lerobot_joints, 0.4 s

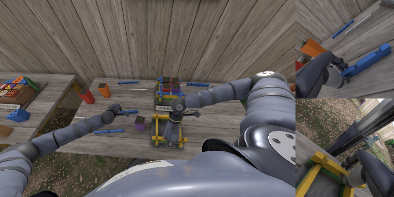R joints 73 58 -115 128 99 -60 -101, 220 -176 111, 3 12 -99, -93 36 2, 9, tips 14 34 124, 24 57 126, 6 59 125, -10 43 56, -22 42 51. L joints 45 36 -86 100 6 -58 78, 510 99 28, 10 -2 -99, -98 15 -10, 11, tips 15 -33 125, 24 -59 127, 6 -59 126, -10 -40 66, -22 -39 60. Torso joints 800. Base. Camera 120 -19 701, 56 -15 -82, -26 -97 0
{"right_j1.pos": 73.0, "right_j2.pos": 58.1, "right_j3.pos": -114.6, "right_j4.pos": 128.4, "right_j5.pos": 99.1, "right_j6.pos": -60.1, "right_j7.pos": -101.2, "right_grip.pos": 9, "right_thumb_x.pos": 14.1, "right_thumb_y.pos": 34.1, "right_thumb_z.pos": 124.3, "right_index_x.pos": 24.0, "right_index_y.pos": 57.1, "right_index_z.pos": 126.0, "right_middle_x.pos": 5.7, "right_middle_y.pos": 58.5, "right_middle_z.pos": 125.0, "right_ring_x.pos": -9.9, "right_ring_y.pos": 42.8, "right_ring_z.pos": 56.1, "right_little_x.pos": -21.9, "right_little_y.pos": 42.1, "right_little_z.pos": 50.8, "left_j1.pos": 45.0, "left_j2.pos": 36.0, "left_j3.pos": -86.3, "left_j4.pos": 100.3, "left_j5.pos": 5.7, "left_j6.pos": -58.4, "left_j7.pos": 78.0, "left_grip.pos": 12, "left_thumb_x.pos": 14.9, "left_thumb_y.pos": -32.7, "left_thumb_z.pos": 125.3, "left_index_x.pos": 24.5, "left_index_y.pos": -58.8, "left_index_z.pos": 126.5, "left_middle_x.pos": 6.3, "left_middle_y.pos": -59.0, "left_middle_z.pos": 126.0, "left_ring_x.pos": -10.1, "left_ring_y.pos": -40.0, "left_ring_z.pos": 65.9, "left_little_x.pos": -21.6, "left_little_y.pos": -38.7, "left_little_z.pos": 60.0, "t1.pos": 799.9, "forward.pos": 0.0, "left.pos": 0.0, "turn_left.pos": 0.0}

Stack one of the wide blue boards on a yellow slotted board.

{"right_j1.pos": 72.5, "right_j2.pos": 58.7, "right_j3.pos": -114.5, "right_j4.pos": 127.9, "right_j5.pos": 99.7, "right_j6.pos": -59.7, "right_j7.pos": -102.5, "right_grip.pos": 0, "right_thumb_x.pos": 17.8, "right_thumb_y.pos": 53.1, "right_thumb_z.pos": 117.4, "right_index_x.pos": 22.1, "right_index_y.pos": 46.1, "right_index_z.pos": 121.9, "right_middle_x.pos": 5.8, "right_middle_y.pos": 50.8, "right_middle_z.pos": 121.3, "right_ring_x.pos": -10.1, "right_ring_y.pos": 42.7, "right_ring_z.pos": 56.0, "right_little_x.pos": -21.4, "right_little_y.pos": 41.6, "right_little_z.pos": 51.1, "left_j1.pos": 45.0, "left_j2.pos": 36.0, "left_j3.pos": -86.3, "left_j4.pos": 100.2, "left_j5.pos": 5.8, "left_j6.pos": -58.4, "left_j7.pos": 77.9, "left_grip.pos": 0, "left_thumb_x.pos": 16.8, "left_thumb_y.pos": -52.2, "left_thumb_z.pos": 118.6, "left_index_x.pos": 21.9, "left_index_y.pos": -48.1, "left_index_z.pos": 122.6, "left_middle_x.pos": 5.3, "left_middle_y.pos": -51.6, "left_middle_z.pos": 122.2, "left_ring_x.pos": -10.1, "left_ring_y.pos": -40.0, "left_ring_z.pos": 62.9, "left_little_x.pos": -20.5, "left_little_y.pos": -38.9, "left_little_z.pos": 56.5, "t1.pos": 799.7, "forward.pos": 0.0, "left.pos": 0.0, "turn_left.pos": 0.0}
